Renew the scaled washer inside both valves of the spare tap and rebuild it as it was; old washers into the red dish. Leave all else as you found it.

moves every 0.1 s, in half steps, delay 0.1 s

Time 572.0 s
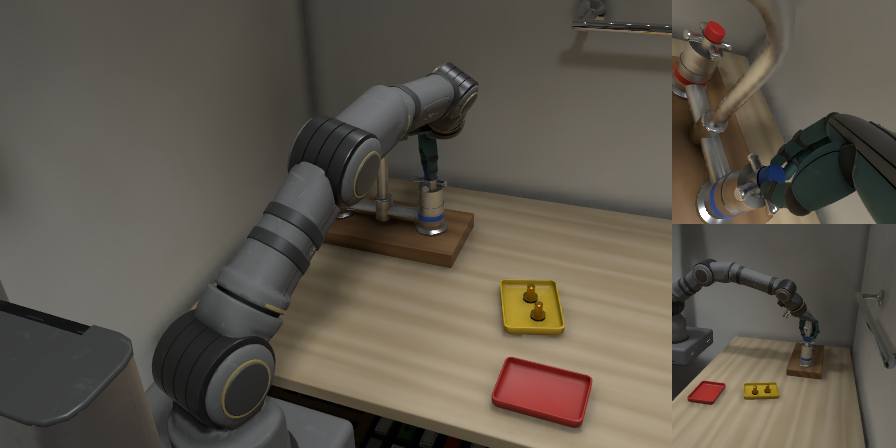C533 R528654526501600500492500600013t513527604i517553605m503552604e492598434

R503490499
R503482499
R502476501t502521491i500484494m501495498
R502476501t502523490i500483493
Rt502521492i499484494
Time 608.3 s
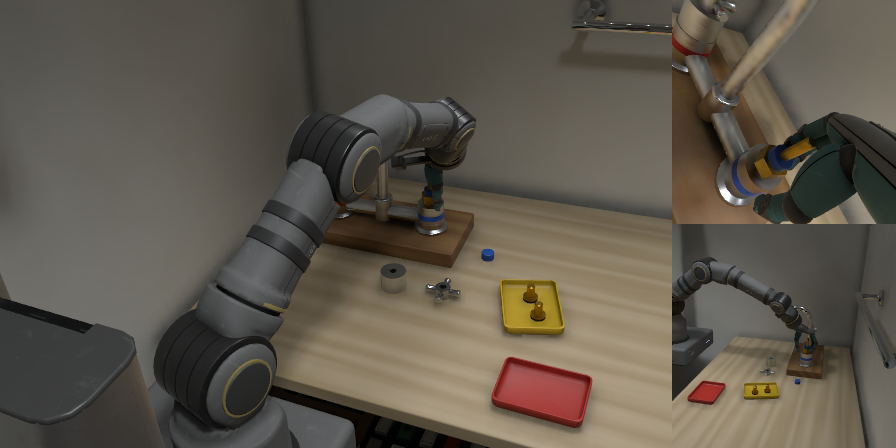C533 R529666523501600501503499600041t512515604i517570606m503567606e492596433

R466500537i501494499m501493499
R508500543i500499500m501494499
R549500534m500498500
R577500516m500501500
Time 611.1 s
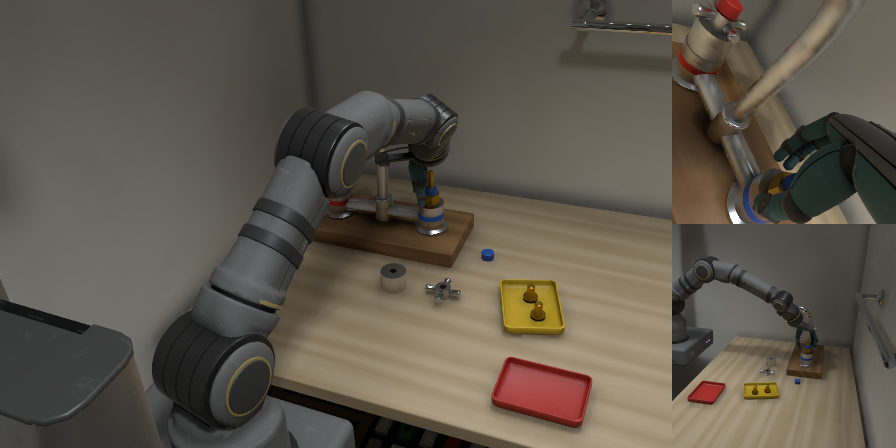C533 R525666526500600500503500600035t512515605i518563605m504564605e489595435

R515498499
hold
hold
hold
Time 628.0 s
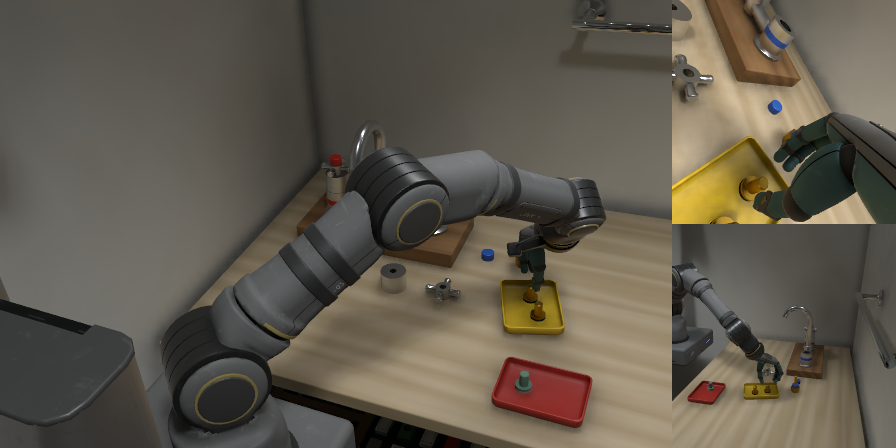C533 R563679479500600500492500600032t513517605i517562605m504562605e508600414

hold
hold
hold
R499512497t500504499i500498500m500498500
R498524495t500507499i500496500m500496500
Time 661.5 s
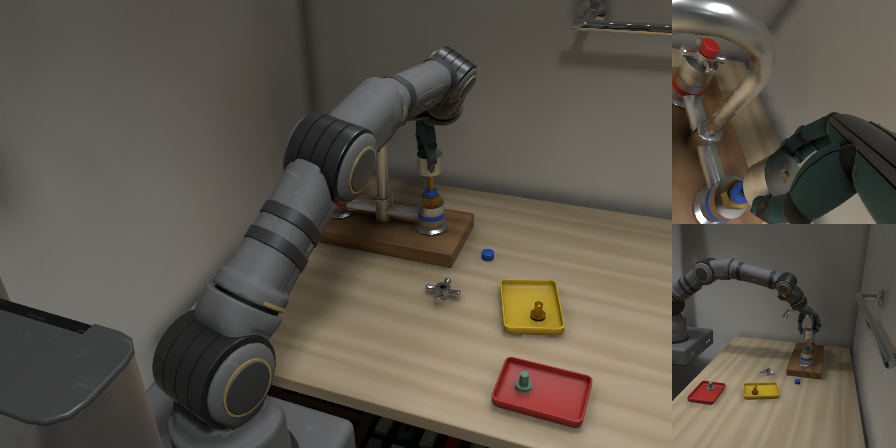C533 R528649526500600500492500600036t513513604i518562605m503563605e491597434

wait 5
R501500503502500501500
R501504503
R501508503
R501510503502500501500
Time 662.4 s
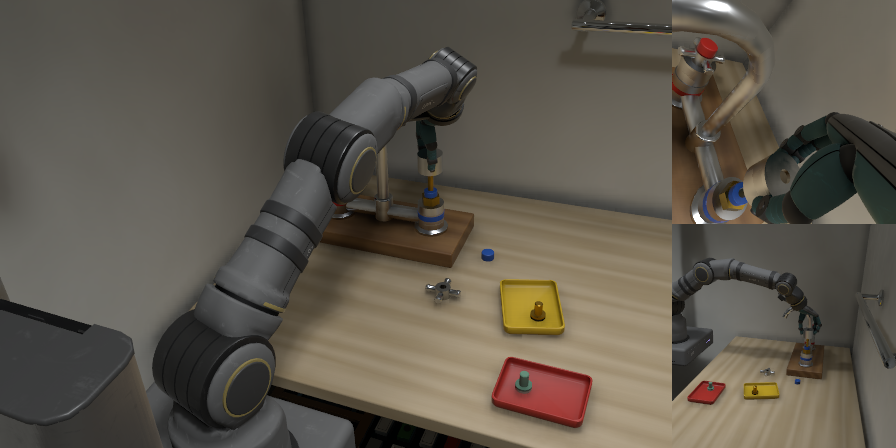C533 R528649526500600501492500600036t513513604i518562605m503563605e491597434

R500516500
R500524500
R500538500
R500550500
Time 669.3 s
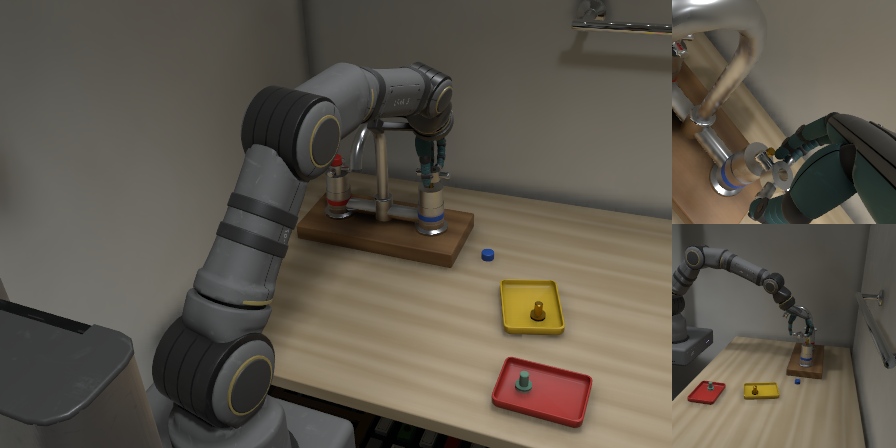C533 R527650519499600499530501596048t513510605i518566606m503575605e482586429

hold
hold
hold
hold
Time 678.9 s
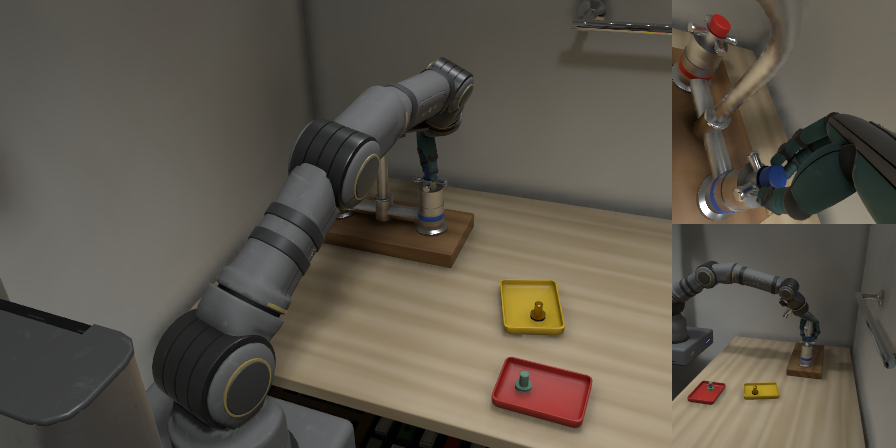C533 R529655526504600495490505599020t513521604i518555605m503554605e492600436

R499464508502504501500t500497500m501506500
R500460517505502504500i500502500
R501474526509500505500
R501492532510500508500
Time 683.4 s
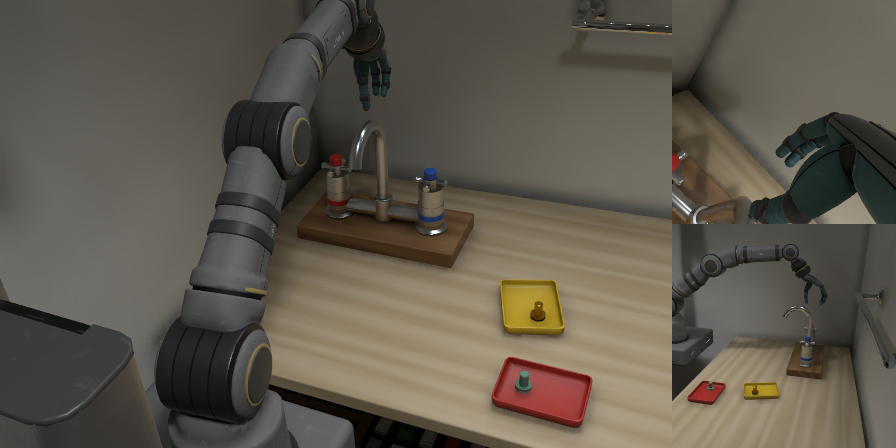C533 R504625539500600500543500590045t513510605i518568605m504568606e473593441

R419614531500554500500
R423614526500550500500
R438596520503542499500
R455574514503530499500
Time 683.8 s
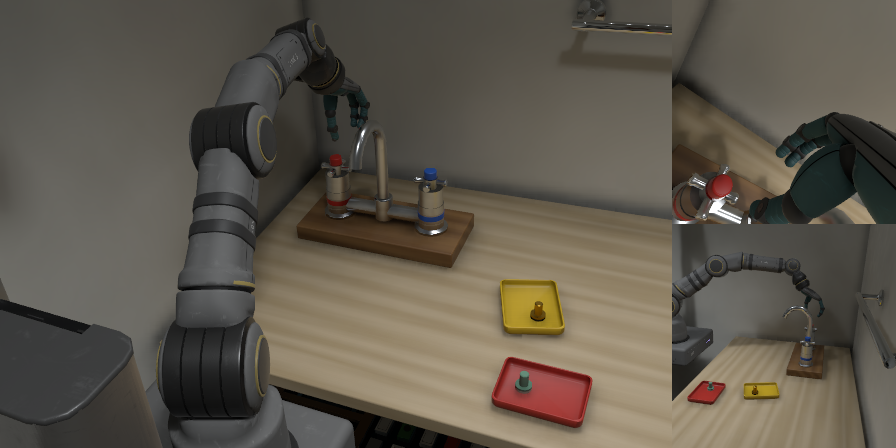C533 R492642544500600500566500575045t513510605i518568605m504568606e462595445

R475544506
R489522502500508500500
hold
hold
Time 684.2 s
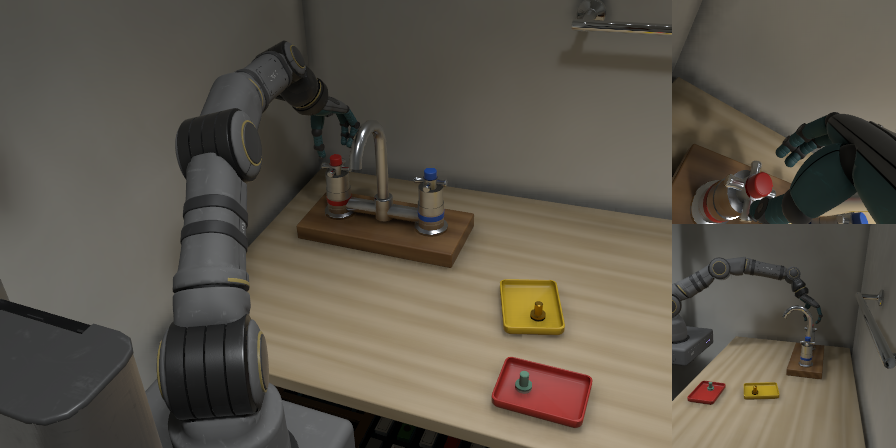C533 R488650545500600500573499568045t513510605i518568605m504568606e457599448

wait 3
R503500499
hold
R503502499
hold
R503500499
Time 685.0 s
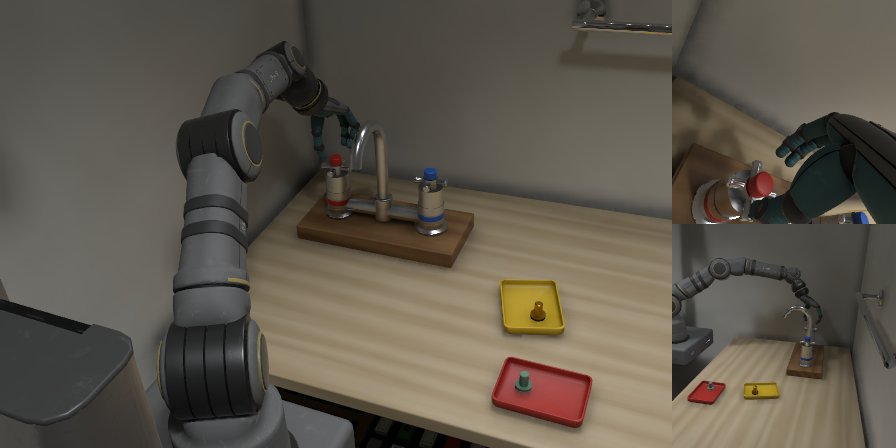C533 R488650545500600500574500568045t513510605i518568605m504568606e457599448

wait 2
R501514496t500504500i500494500m500494500
R502526494t500510500i500489500m500488500
R502532494t500511500i500488500m500488500
R503528497t500511500i500488500m500487500
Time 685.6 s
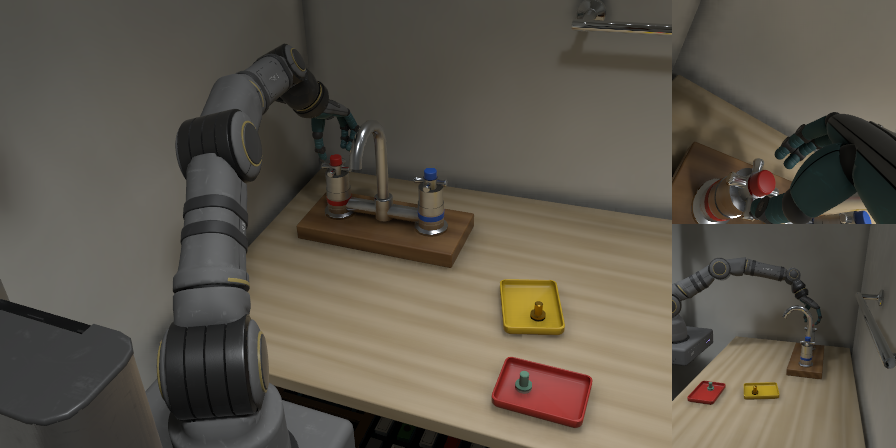C533 R488651545500600500573500568038t513513605i518563605m504563606e457599448

R503518499t500513500i500491500m500494500
Rt500506500m500494500
Rt500502499i500498499m500498499
Rt501510496i499491497m500496498
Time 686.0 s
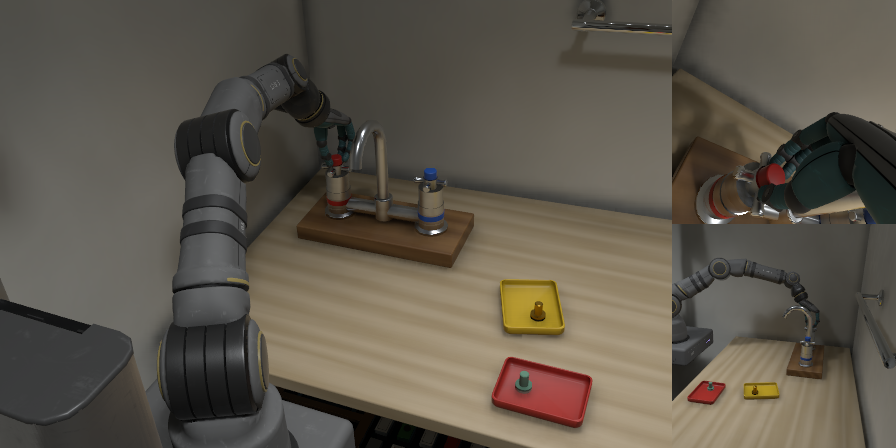C533 R488655545500600500574500568017t512524606i518554606m504552606e457599448

Rt502521492i499485494m500494497
Rt503528488i499481492m500492496
Rt502520493i499486495m500495498
Rt502518494
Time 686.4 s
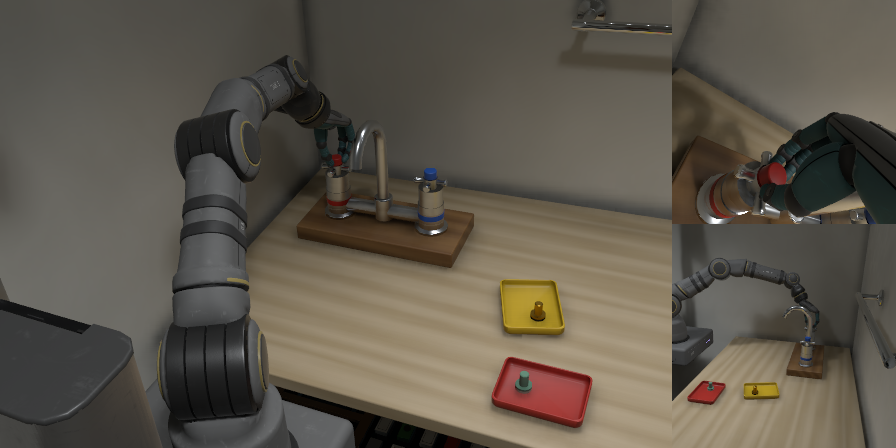C533 R488655545500600500574500568013t512525604i518553605m503550604e457599448

Rt503521492i498485494
Rt503519493i499486495
R500498500t503518494m500497499
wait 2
R498492499
R498484499t503520493m501496498
R498476499t504522492i498484494m501495498
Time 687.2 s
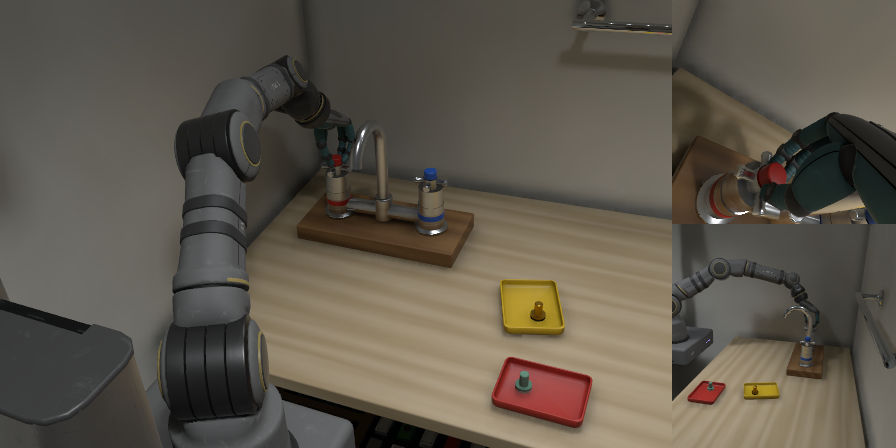C533 R488655545500600500574500568013t512525604i519553605m503550605e457599448

R500470500t504525490i498482493m501494497
R501474498t505525489i498481492m500493497
Rt503518493i500485494m500496498
Rt503517494i500485495m500497499
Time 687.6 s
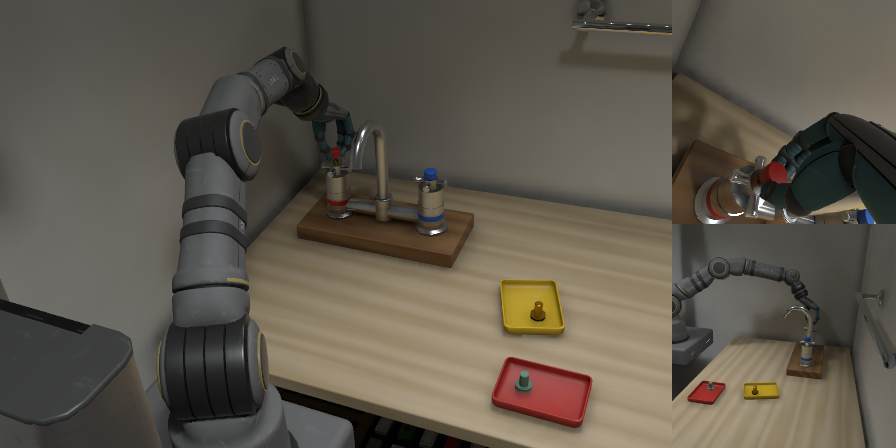C533 R488652545500600500573500568012t513526604i516553605m504549604e457599448

Ri501485495
hold
hold
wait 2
R503500499
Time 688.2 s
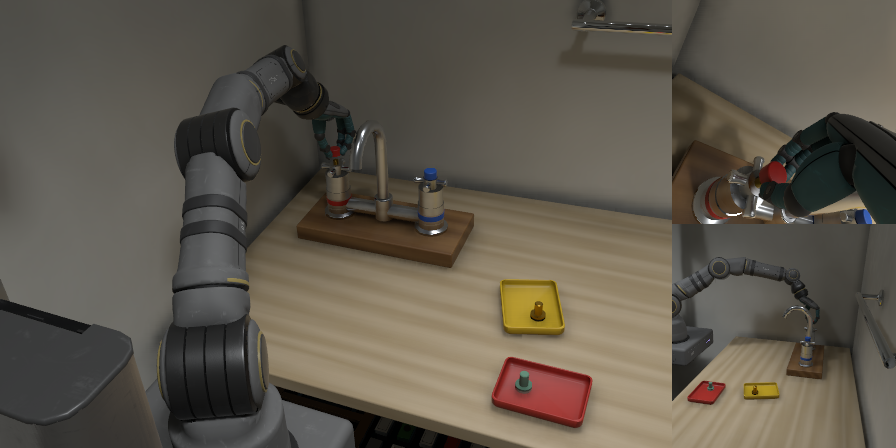C533 R488651545500600500574500568013t513526604i517553606m504550605e457598448

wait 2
R495500485t501515495i500487495m500498499
R484500467t500513496i500488496e475466474
R468506436t500512497m500499500
R453516409t501511497i500489497
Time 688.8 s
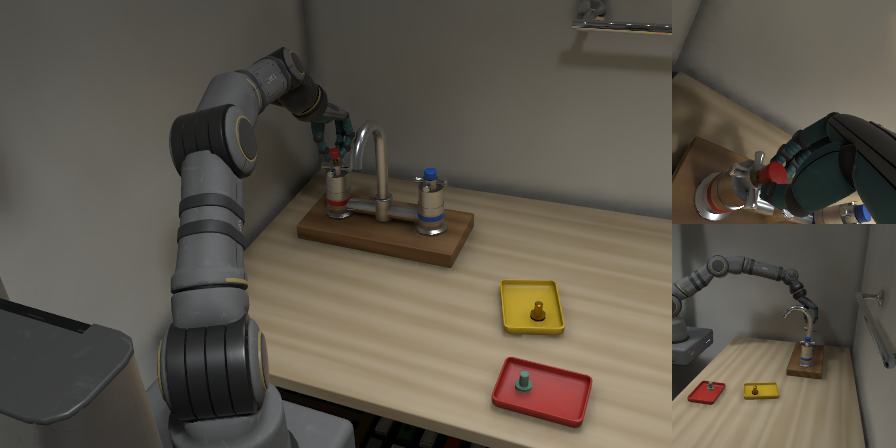C533 R486651542500600500573500568013t512526604i518553605m503550605e456597446

R447536392t502511497
R444558387m500498499
R447580392t503513496i499489496
R454596403t503514496i498488496m500497499
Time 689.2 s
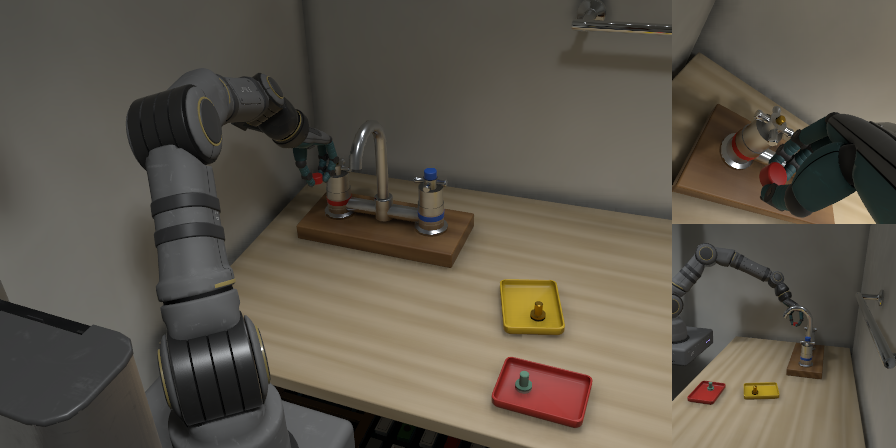C533 R478657527501600501573499568014t511525604i519553606m503550605e449585435

R466606429
R480612455t504514496
R491612478
R497608490
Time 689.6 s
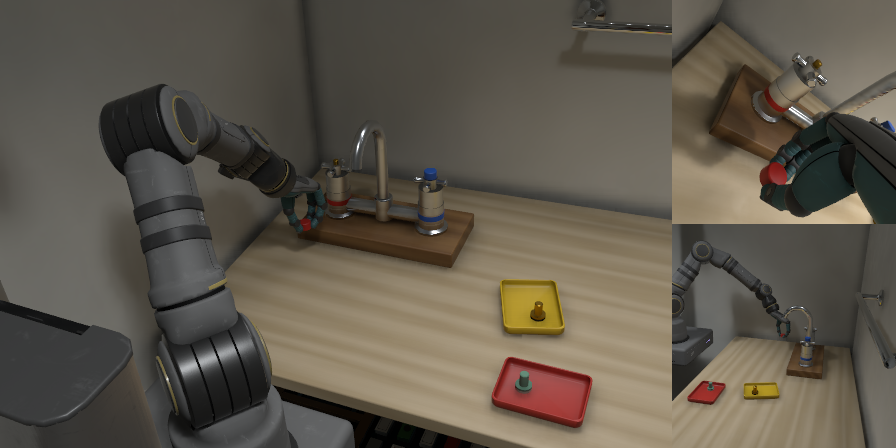C533 R473673516500600501574499568013t512525604i518553606m503550605e443583431

R499590496
R501568498
R503540499
hold
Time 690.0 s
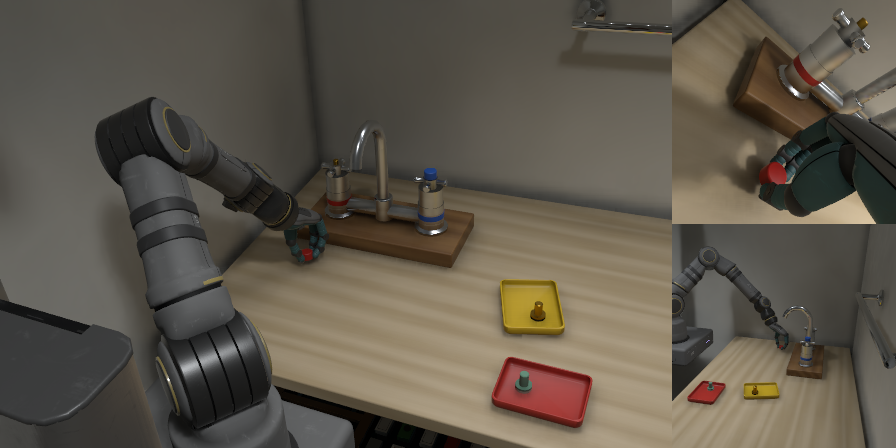C533 R472687515500600500574500568013t513525604i517553606m503549605e439590437

hold
hold
hold
R500502500500498500500t501507498i500494498m500499500
R500502500500496500500t500501500i500499500m500499500
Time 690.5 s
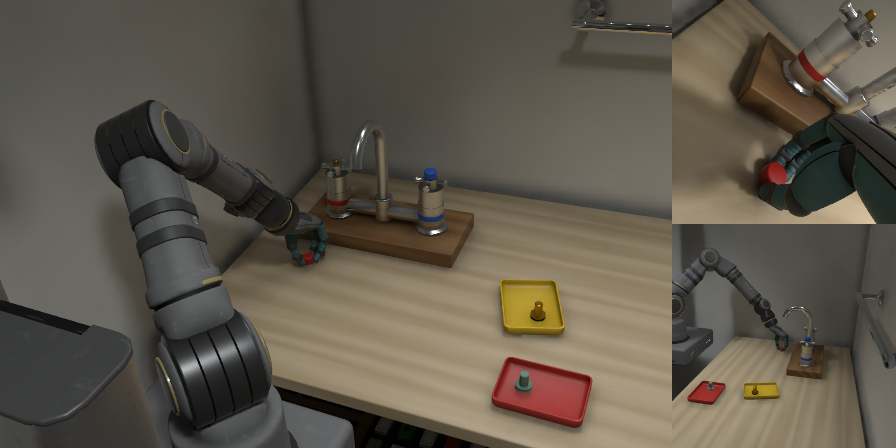C533 R473688515500600500574500568013t513525604i517553606m503549605e438591438

Rt500499500i500501500m500501500
Rt500499500i500502500m500502500
Rt500498500i500503500m500503500
R503500499t500497500i500503500m500504500
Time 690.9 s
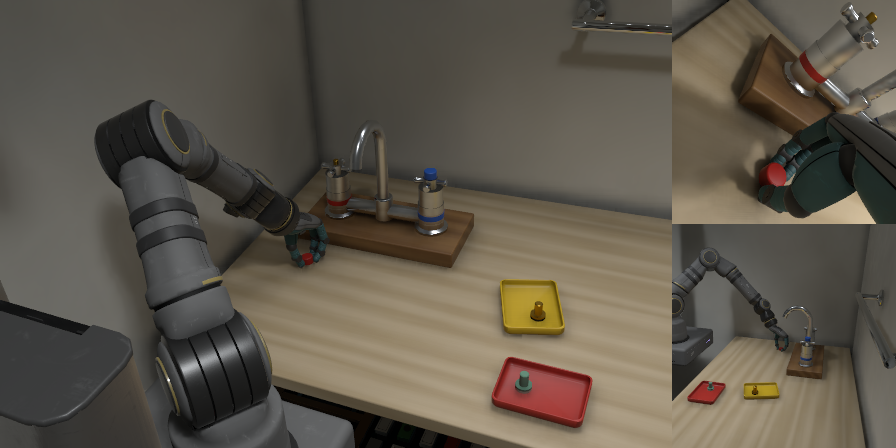C533 R472688515500600500572499569017t512523604i518554606m503551605e438591438

R503490499499502502500t501491500i500510500m500511500
R503474499499504502500t501484499i500516499m500515500
R502446501t501481499i500519499m500519500
R502420501t500481500i500517500m500519500
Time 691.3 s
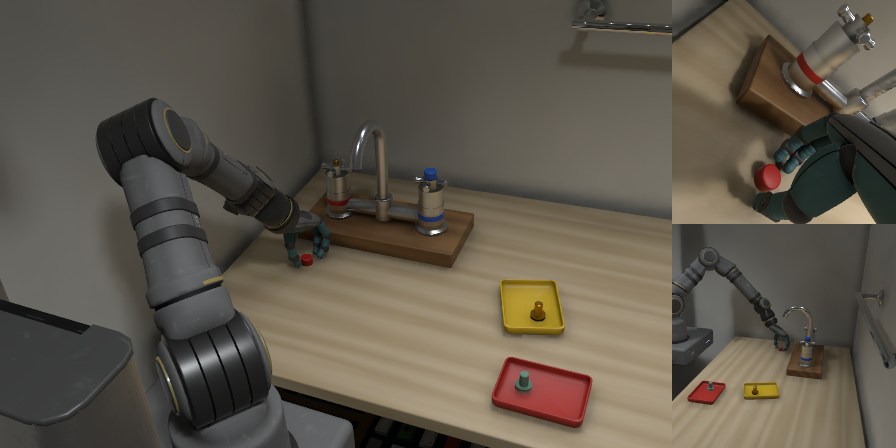C533 R473687515500600500573500568038t513513604i518566605m503563605e439590437

R502402501t500482500i500516500m500519500
R505392504500498500500i500511500m500514500
R512388521500490500500t500494500
R520388539500480500500i500502500
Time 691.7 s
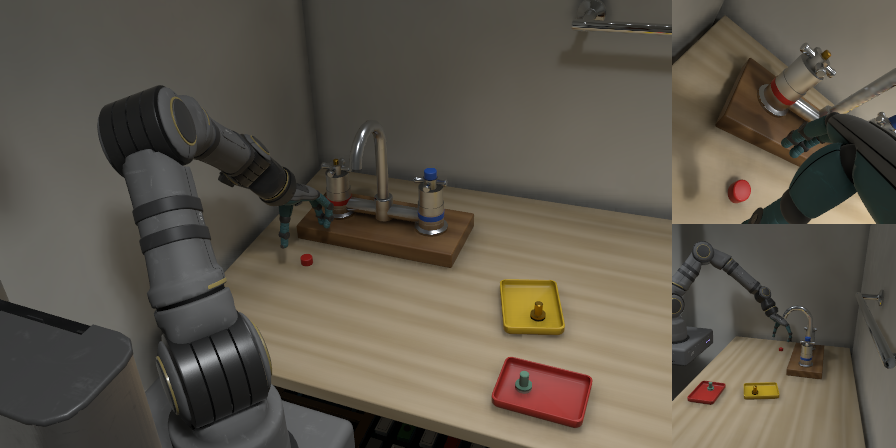C533 R473672516500600500573500568079t513493604i518585605m503584606e442584431

R532390560500468500500
R539394575500460500500
R543406587500454500500
R546424592500452500500
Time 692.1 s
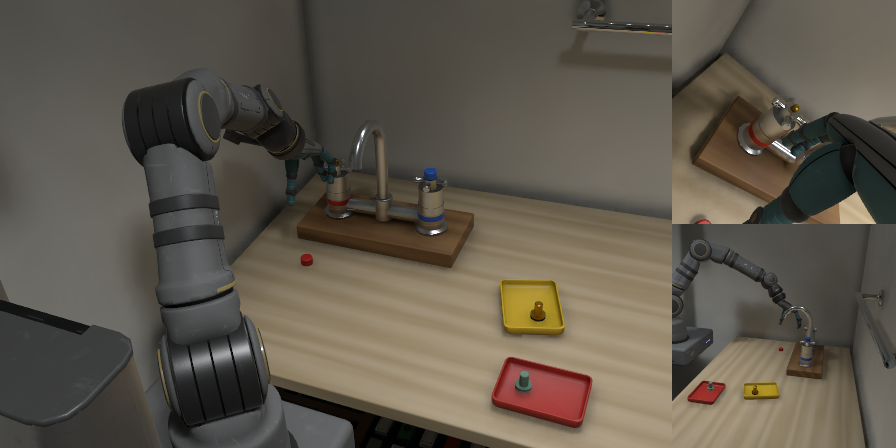C533 R477655525500600500561500579080t513493604i518586605m503585605e450581429

R546454592500450500500
R547482589502452501500
R540508573502460501500
R531522556502470501500
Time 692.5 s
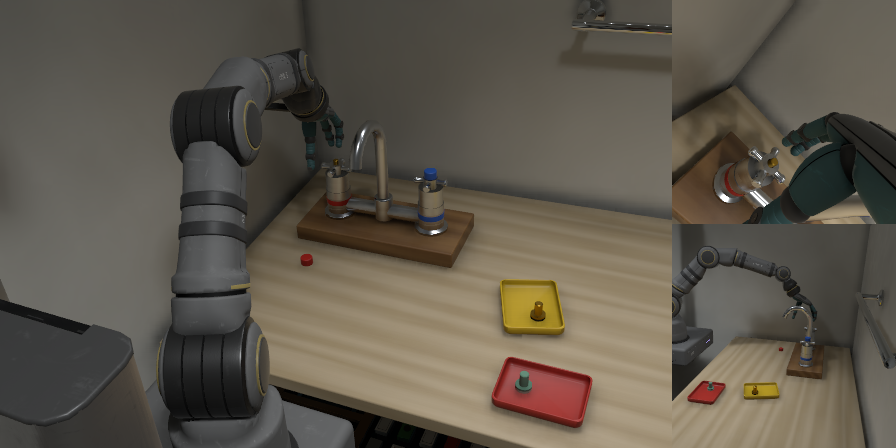C533 R484648539500600499539501592080t513493604i518586605m503585605e460587437

R518522532
R509514516
hold
hold
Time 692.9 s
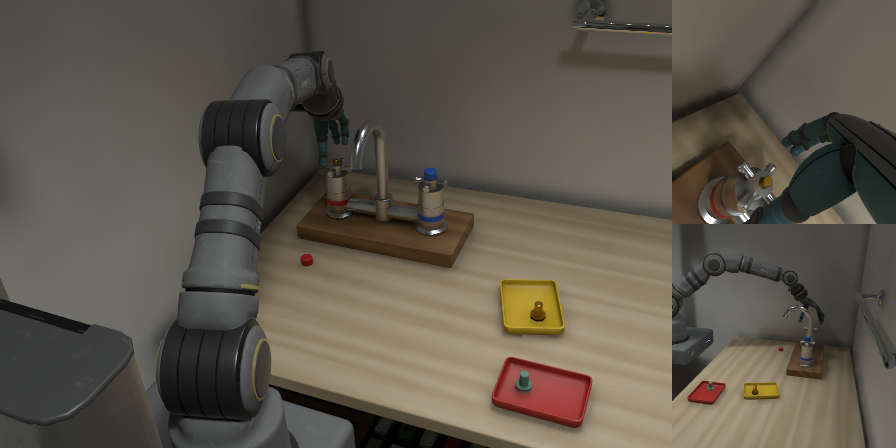C533 R487651545500600500530500595080t513493604i518586605m503585605e466593443

hold
hold
R501520498t500506500i500494500m500495500
R501538498t500512500i500489500m500489500
R503548499t500512500i500489500m500488500
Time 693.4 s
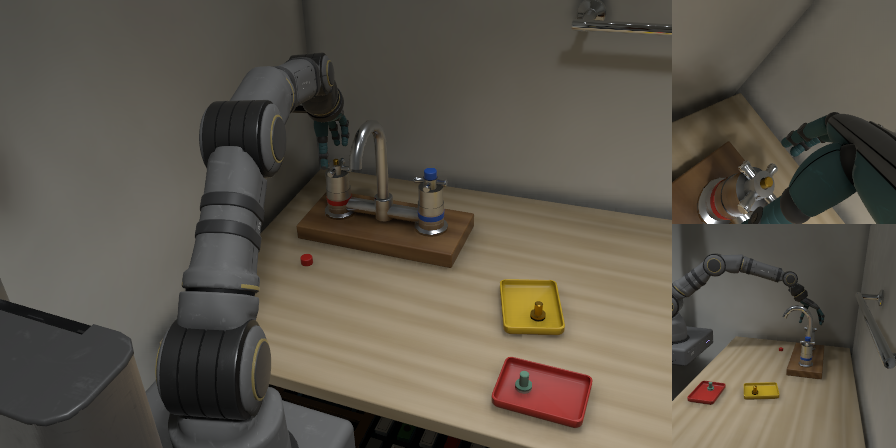C533 R487652545500600500530500595074t513496605i518582606m503583605e466593443

R502542501t500511500i500490500m500488500
R502528501t500501500i500499500m500499500
Rt500505500i500497500m500498500
Rt500507500i500497500
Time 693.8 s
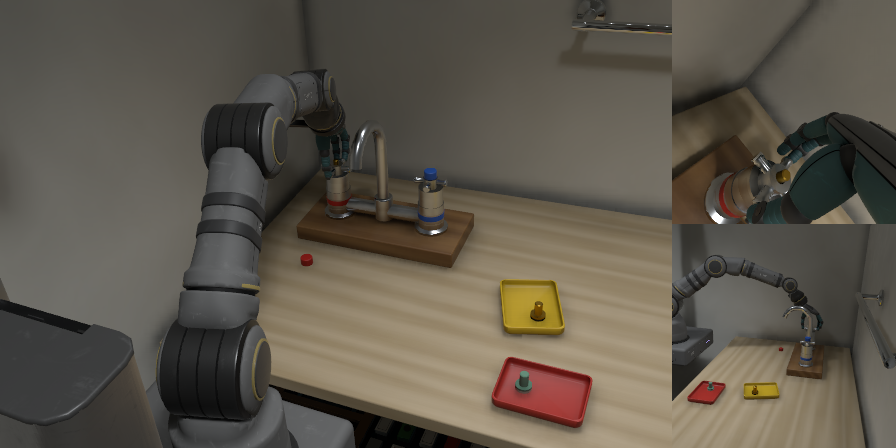C533 R487659545500600500530500595055t513506605i518573606m503574606e466595444

Rt500509500i500494500m501496500
Rt500510499i500494499m501494499
Rt500510499i500494499m501493499
Rt500512499i500495500m500491499
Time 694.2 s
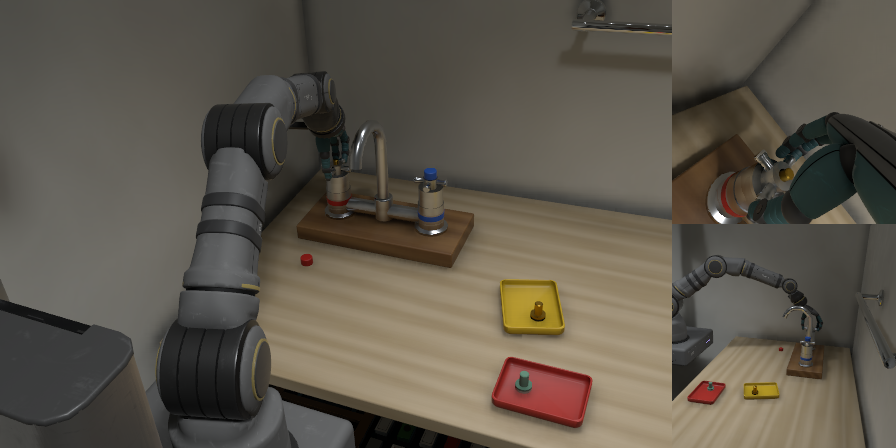C533 R487659545500600500530500595049t514509605i518567605m503575605e466595444

Ri500496500m500490499
R501496498i500497500m500489499
R501486498t499512499
R501472498
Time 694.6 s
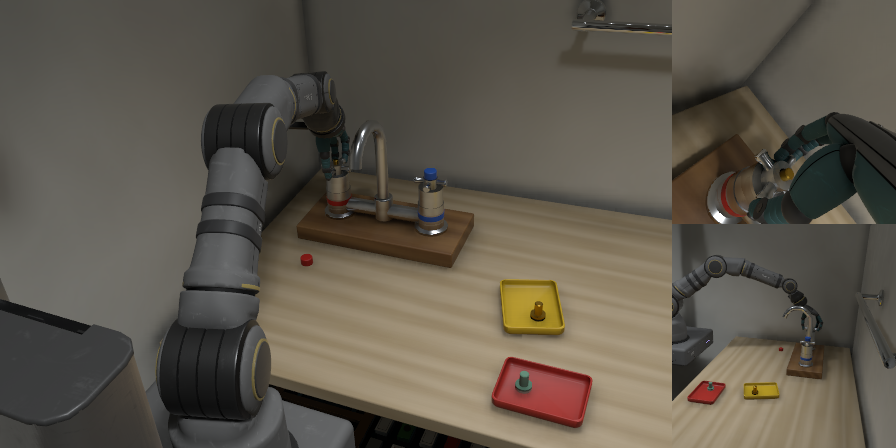C533 R487659545500600500530500595046t514510605i518562605m503575605e466595444

R500454500
R500442500
R501450498
R496464492
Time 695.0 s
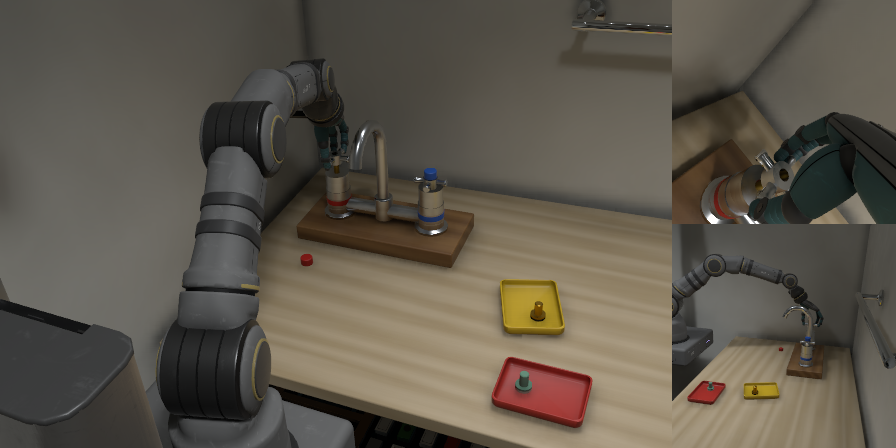C533 R486653545500600500530500595046t513510605i518562605m503575606e466594443

R484484473
R467498450
R455518423
R450538402
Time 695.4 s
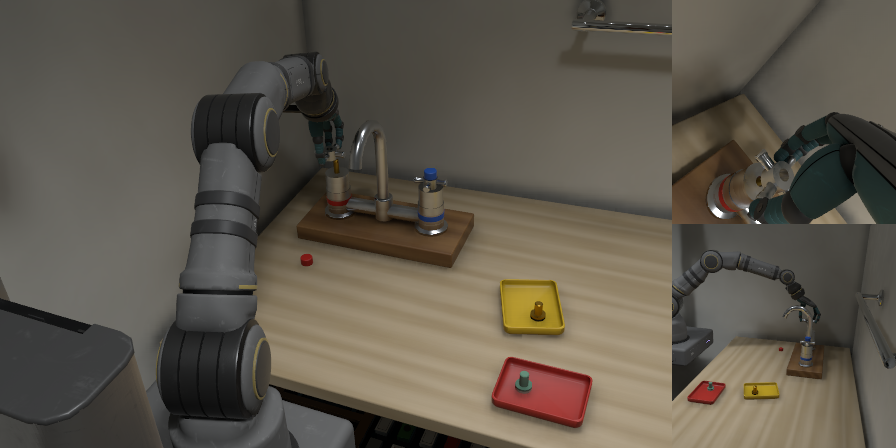C533 R483650541500600500530500595046t513510605i518562605m503575606e464590440

R458562390
R470576386
R485586385
R499590383
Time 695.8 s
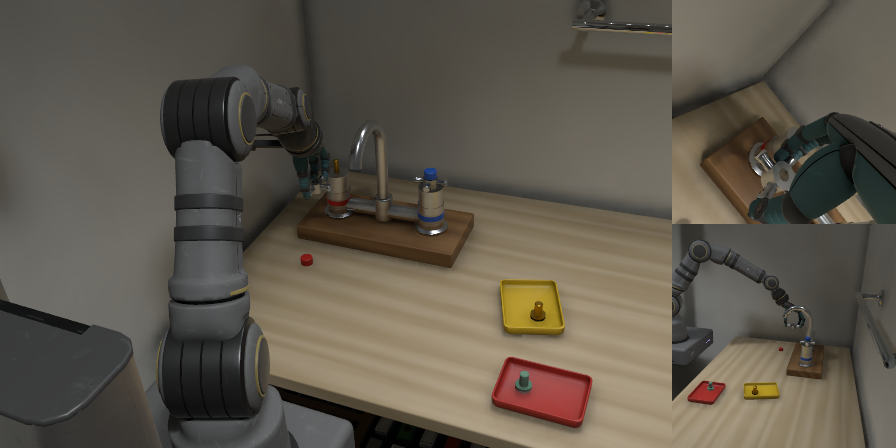C533 R477659524500600501530499595046t513510605i518562605m503575606e460581429

R513592386
R523594392
R527598410
R525598430
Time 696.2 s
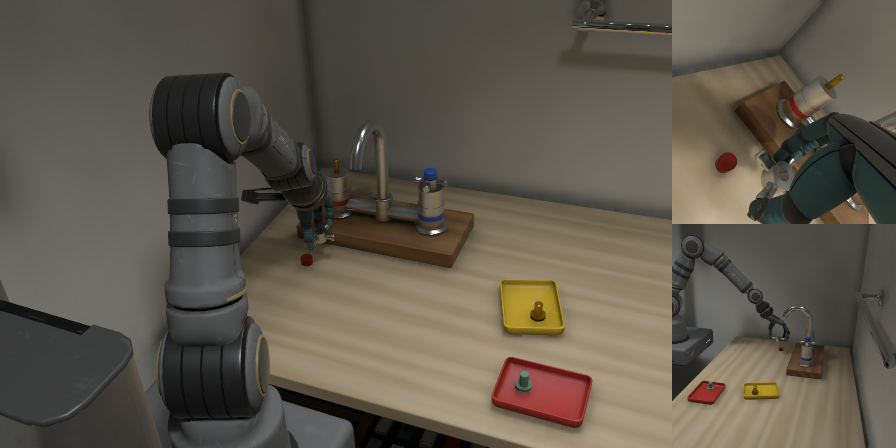C533 R479674507500600501530500595046t513510605i518562605m503575606e459577423

R517584457
R510564478
R505538491
hold
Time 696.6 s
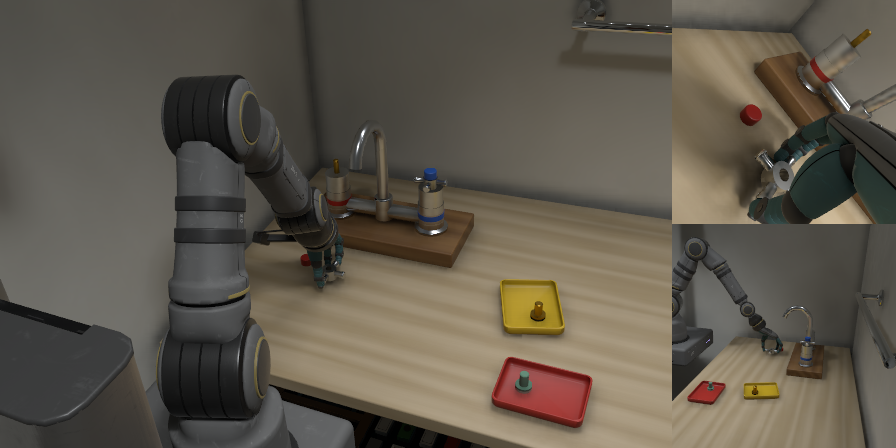C533 R481686500500600500530500595046t513510605i518562605m503575606e461579426

hold
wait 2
R500500500t499506500m500494500
R500500500500502500500t500501500m500499500
Rt500499500i500501500m500501500
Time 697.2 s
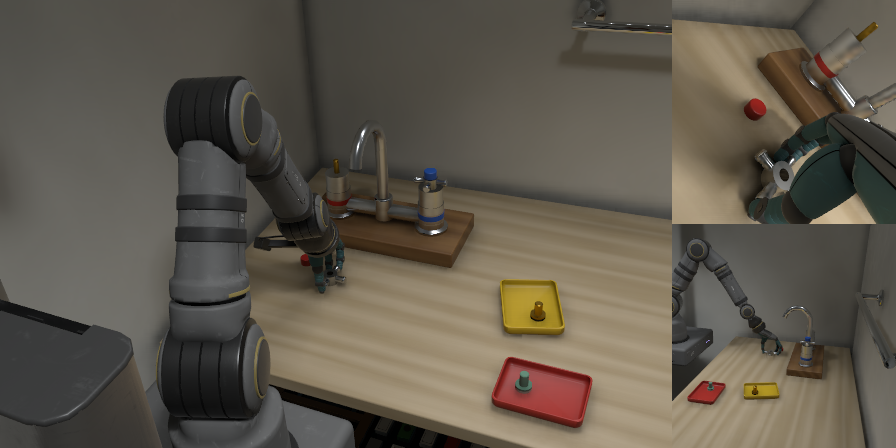C533 R481688500500600500530500595046t513510605i518562605m503575606e462580428

Rt500498500i500502500m500502500
R502500501500502500500t500498500i500503500m500502500
R502498501t500497500i500504500m500503500
R502488501500498500500t500492500i500513501m500508500
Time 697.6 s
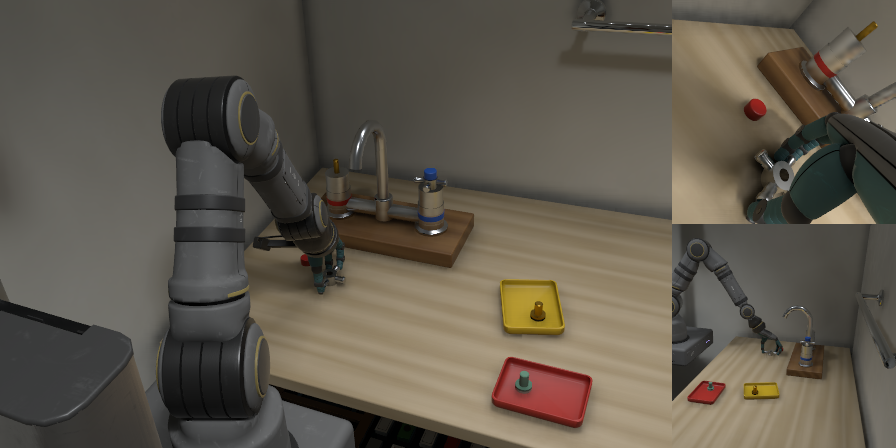C533 R481688500500600500531500595050t513508605i518563605m503577606e461580428

R502472501t500489500i500518501m501510500
R499448502t499491500i500515500m501507500
R497424508500502500500m501502499
R489406530500508500500m500498499
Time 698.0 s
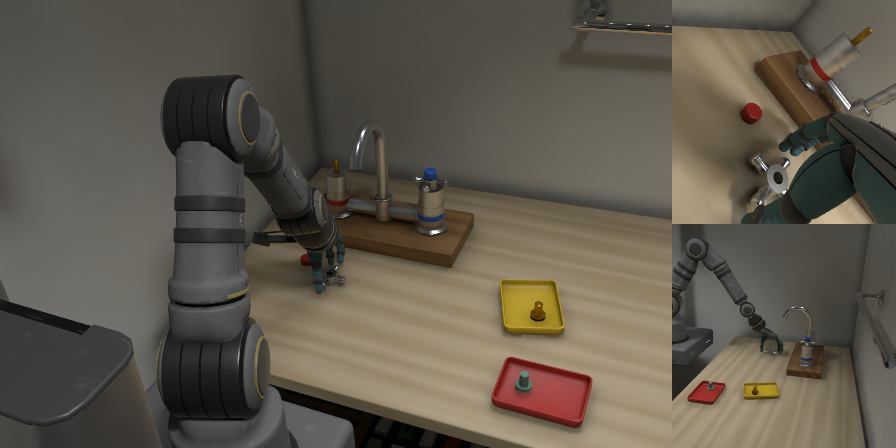C533 R481685500500600500530500595073t513498605i518580606m503586606e461578425

R481400553500516500500m500496500
R477400577500526500500m500497500
R476404593500532500500
R484406605500534500500
